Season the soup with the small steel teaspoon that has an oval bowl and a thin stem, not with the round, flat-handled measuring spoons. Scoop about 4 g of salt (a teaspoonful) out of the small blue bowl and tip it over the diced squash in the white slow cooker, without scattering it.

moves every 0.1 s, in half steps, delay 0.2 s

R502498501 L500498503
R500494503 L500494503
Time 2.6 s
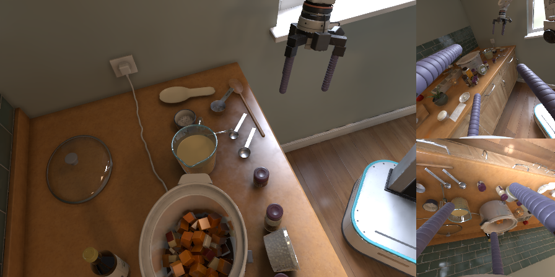C555 R542651387483592464596506471116e646574383 L664631250420507560560511579116e792615271

R500482503e497484497 L502482501e497484497
R502468504e497466497 L503466503e497468497
R503456503e498458499 L502454504e497458497
R503448503e500458500 L502448504e496456499
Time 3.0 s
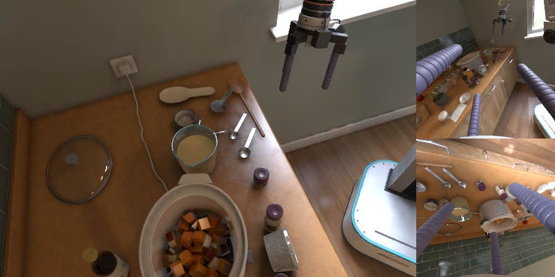C555 R542647387483592464596506471116e646570384 L663627250420507560560511579116e792612271

R502448501e500458500 L502448501e496456499
R500454503e498460499 L502454501e494458498
R500460503e497462497 L500460503e494462498
R502464501e495462496 L500464503e495464496
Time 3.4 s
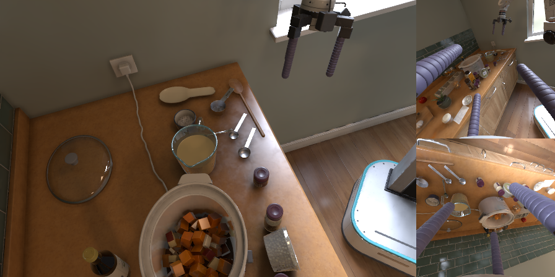C555 R543637387483592464596506471116e646563384 L664617250420507560560511579116e792604272

R502460501e497460497 L500460503e497462497
R502458501e497460497 L503458503e497460497
R500464503e495460496 L503464503e495462496
R500478503e494468495 L502478504e497470495
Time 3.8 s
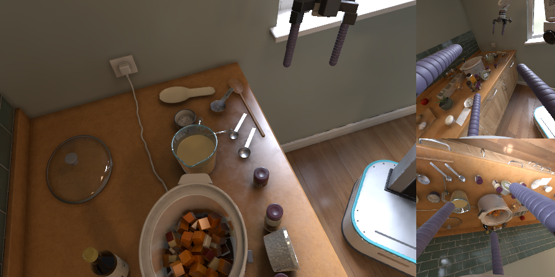C555 R542627387483592464596506471116e646552384 L663608250420507560560511579116e792593272

L500492503
R502500501
hold
hold
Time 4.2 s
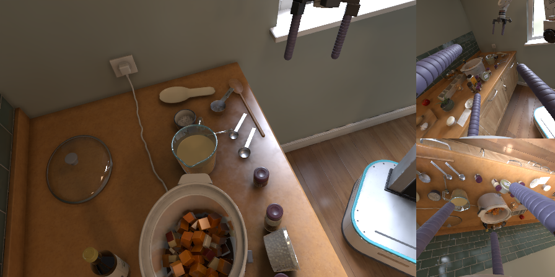C555 R542625387483592464596506471116e646548383 L663605250420507560560511579116e792589271

hold
R498506506505494504460e491506477
R494518508509486508460e483514455
R490530510514480509460e478518445
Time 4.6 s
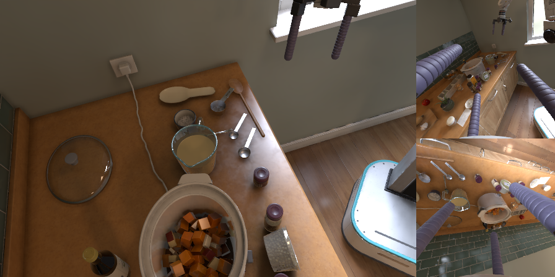C555 R542625387483592464596507472116e646548384 L664605250420507560560511579116e792589271

R487536513518476512500e475522438
R483544514521470515460e474530427
R483550517524466517460e475532433
R482552519526464519460e482526449
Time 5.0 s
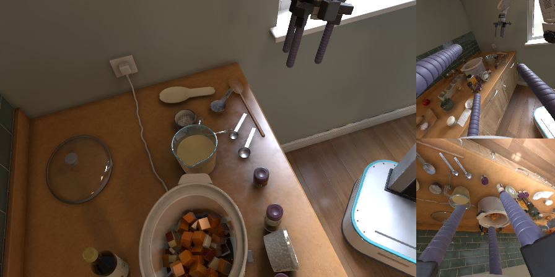C555 R539634389480594473598519493076e640553369 L663605250420507560560511579116e792589271

R482552519528462520460e488520461
R480552518528462520474e488520467
R479552516528462520500e488520470
R479550516526464519500e489518476
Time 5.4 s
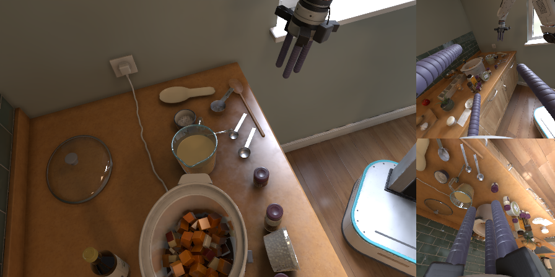C555 R535645392473595485593530522031e637557362 L663605250420507560560511579116e792589271

R479550516525464520500e490514481
R479550516526462522500
R479550516528462520500
R480546515524466517500
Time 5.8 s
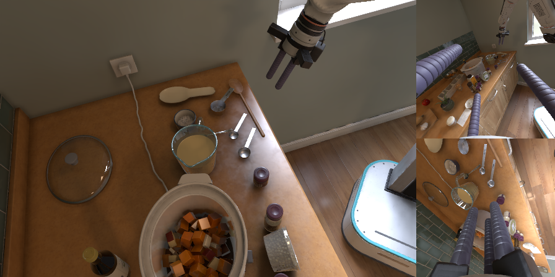C555 R530656396462592494577535553029e634560357 L663605250420507560560511579116e792589271

R483542512523468516500
R484536510519472515500
R487530510515476513500e481492523
R490526510515478513500
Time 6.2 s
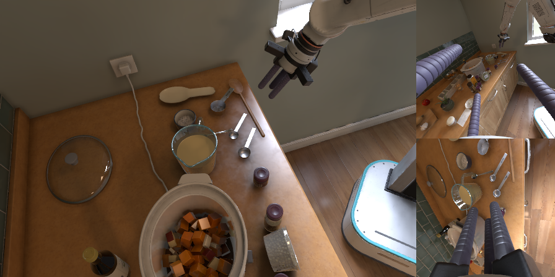C555 R525668398450587500553531579029e630559361 L663605250420507560560511579116e793589271

R489524507514480511500
R489524507512482510500e479494532
R492524506514482509500e477502512
R492522506514482509500e477512494
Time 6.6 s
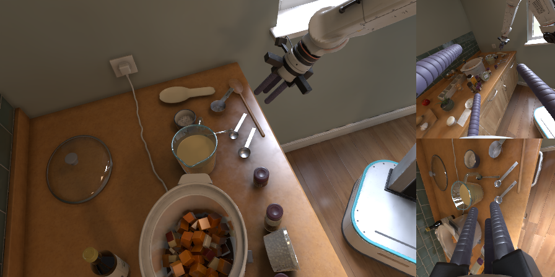C555 R523673400444583501540526588029e627557367 L664605250420507560560511579116e792589271

R491520505514482509500
R491524505512480510500
R489528507514478511500
R487530510515476513500
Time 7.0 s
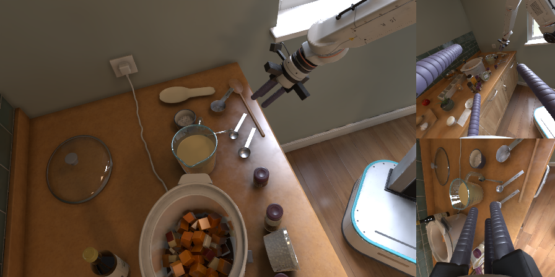C555 R520679401438578501524518595029e620561364 L663605250420507560560511579116e792589271

R485530509517476514500
R485528509517476514500
R488526508514480511500
R492520506511484509500
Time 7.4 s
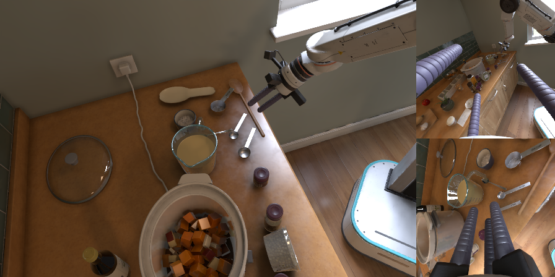C555 R517686402431572498504507600029e611574352 L663605250420507560560511579116e792589271

R496512505508488506500
hold
hold
hold
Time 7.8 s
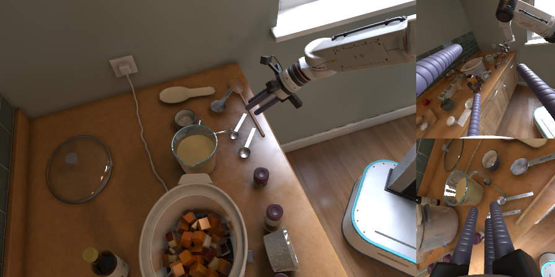C555 R515690403428569496496500600029e607580349 L663605250420507560560511579116e793589271

hold
R500500503
hold
hold
R502498501
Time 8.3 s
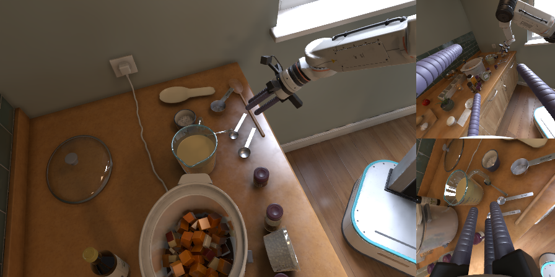C555 R515690403428569496496501600029e606580349 L663605250420507560560511579116e793589271

hold
hold
R503496503
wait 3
R496508505502498494500
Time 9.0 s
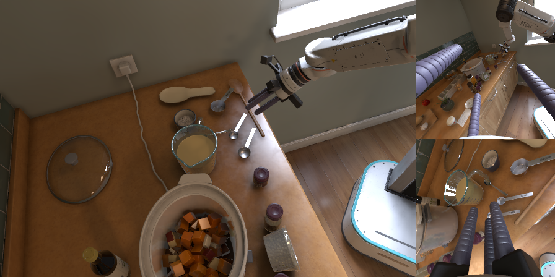C555 R516690403428569496496501600029e607580349 L663605250420507560560511579116e793589271

R489518507503494487500
R480526509502492478500e468506523
R474534513504490473500e462520518
R470540514505488468500e454538509
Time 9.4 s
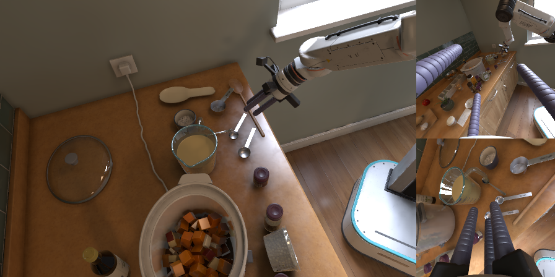C555 R513693404435576495492500600029e603580352 L664605250420507560560511579116e793589271

R469542516505488465500e449556499
R468542517506488464500e445566501
R465548518508488462500e439568515
R462550518508488462500e436568528
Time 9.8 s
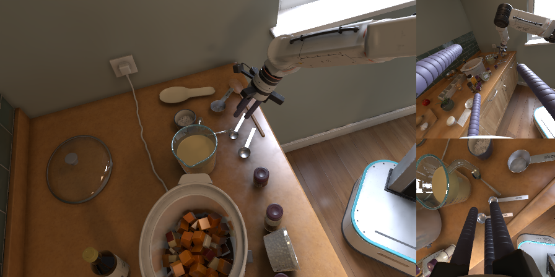C555 R507702407454588493484499599029e594588354 L663605250420507560560511579116e793589271

R460550517507488467500e440568536
R463548514503492474500e447568537
R464542509501494483500
R468534505502496491500
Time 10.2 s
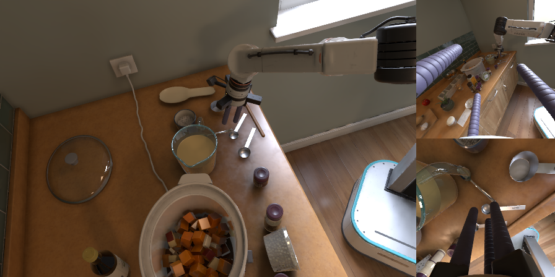C555 R496715411482598495474500597029e578606362 L663605250420507560560511579116e793589271

R473526501
R482516500
R493506499
hold
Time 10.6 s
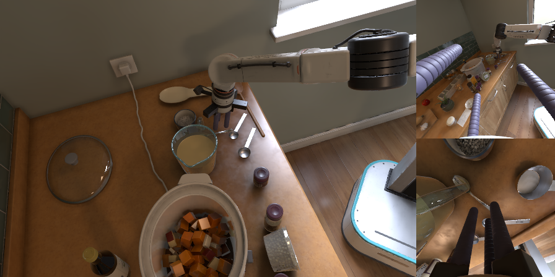C555 R490722411487599496472500596029e572614367 L663605250420507560560511579116e793589271

hold
hold
hold
hold
R496506499
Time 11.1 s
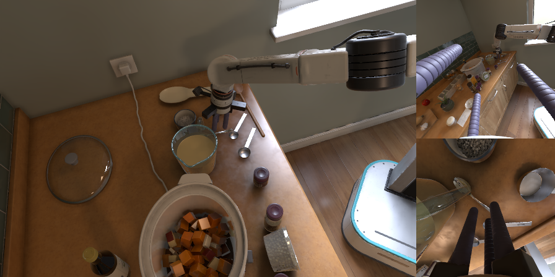C555 R490722411486599496472500596029e572614367 L663605250420507560560511579116e793589271

R491516495
R490520497
R490520497
R490516497
R493512496
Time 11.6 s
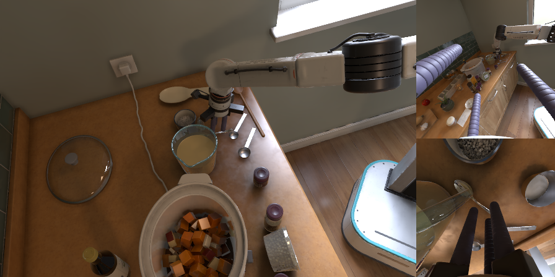C555 R487725410487599496472500596029e571617368 L663605250420507560560511579116e793589271

R496510499
R496508499
hold
hold
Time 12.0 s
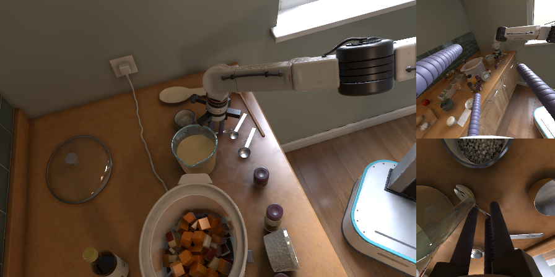C555 R485729409487599496472500596029e570621370 L663605250420507560560511579116e793589271

R503496500
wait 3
R502500501
R502502501
Re499512494
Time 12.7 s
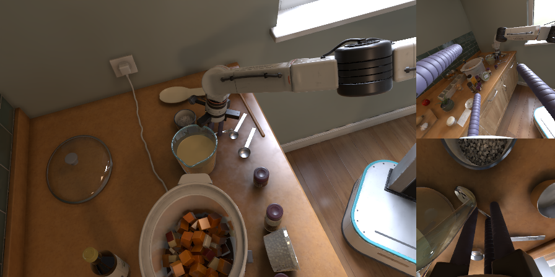C555 R485730409486599496472500596029e570621370 L663605250420507560560511579116e793589271

hold
hold
hold
hold
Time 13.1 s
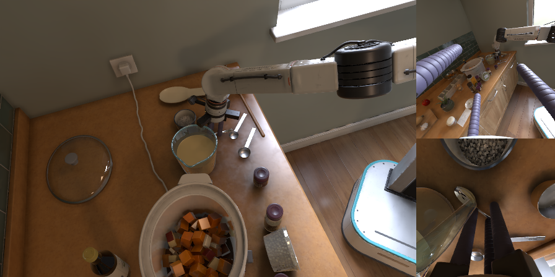C555 R484730409487599496472500596028e569622369 L663605250420507560560511579116e793589271

R502498504
hold
R500502503
hold
hold
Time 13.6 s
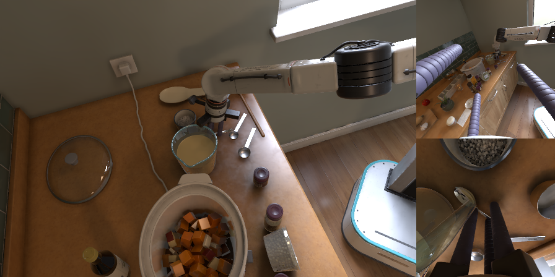C555 R484730409487599496472500596028e569622370 L663605250420507560560511579116e793589271

hold
R502502501500500500472
hold
hold
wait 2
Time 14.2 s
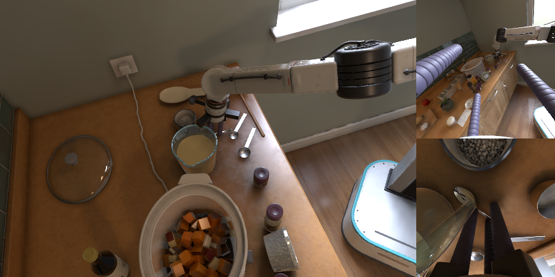C555 R485730410487599497472500596022e569622370 L663605250420507560560511579116e792589271

hold
R502500501
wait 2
R505494509
R510488519
R516486531
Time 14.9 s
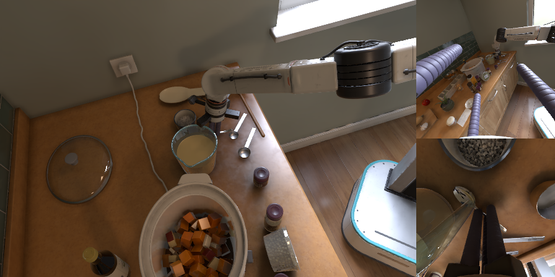C555 R485730410487599496472500596012e569622370 L663605250420507560560511579116e793589271

R523488542
R524490546
R526488547e497496510
R527472540
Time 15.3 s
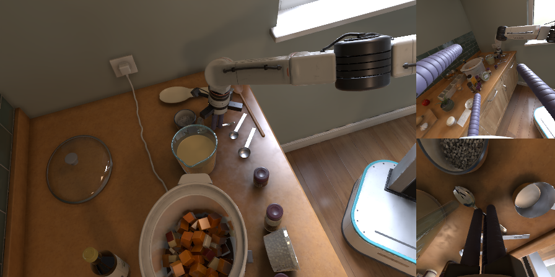C555 R488728417487599496472500596012e569619372 L663605250420507560560511579116e793589271

R528454528
R527442517
R524442512
R518454507e510478490
